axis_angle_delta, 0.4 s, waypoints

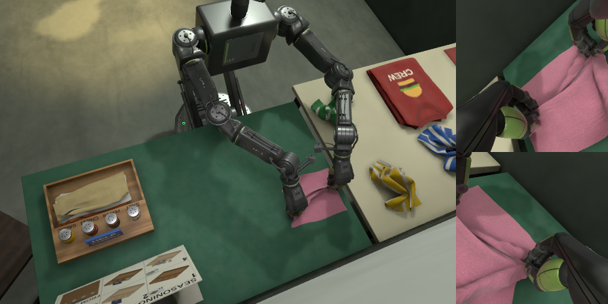R 719 -33 15, 2 0 -100, 99 11 2, 0, tips 20 52 119, 24 63 126, 5 54 123, -10 43 56, -22 42 51. L 693 145 33, -1 0 -100, -99 14 1, 0, tips 20 -51 120, 25 -62 127, 6 -51 124, -10 -43 56, -22 -42 51. Base. Camera 914 -533 1216, -36 27 -89, 39 91 11

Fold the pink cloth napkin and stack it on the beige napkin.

right position: -0.5 -0.1 -0.2; rotation: -0.31 0.95 0.01 1.6; thumb: -0.2 0.4 -0.1; index: -0.2 -1.5 -0.5; middle: 0.0 -0.6 -0.3; ring: 0.0 0.0 0.0; little: 0.0 0.0 0.0
left position: 0.1 0.0 0.0; rotation: 0.94 -0.34 0.04 0.1; thumb: -0.2 -0.5 -0.2; index: -0.3 1.5 -0.5; middle: 0.0 0.4 -0.2; ring: 0.0 0.0 0.0; little: 0.1 0.0 0.0
base: 0.0 0.0 0.0
